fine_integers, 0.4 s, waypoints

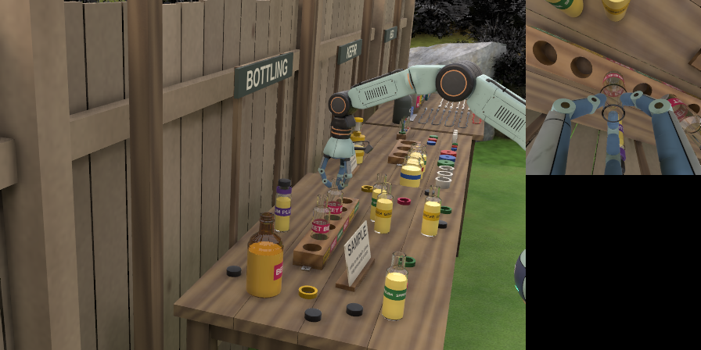R 629 -166 156, 1 0 -100, 13 99 0, 24, tips 0 -20 145, 18 10 146, -18 10 146. Base. Camera 266 1652 743, 30 -91 -30, -94 -33 4
62926,-16558,15577,2077,31219,30,2409,0,-1971,14547,1754,956,14567,-1788,992,14577,0,0,0

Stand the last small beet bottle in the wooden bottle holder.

62917,-16562,15445,2078,31225,30,3092,0,-2412,14591,2130,1132,14599,-2189,1167,14613,-16,12,0
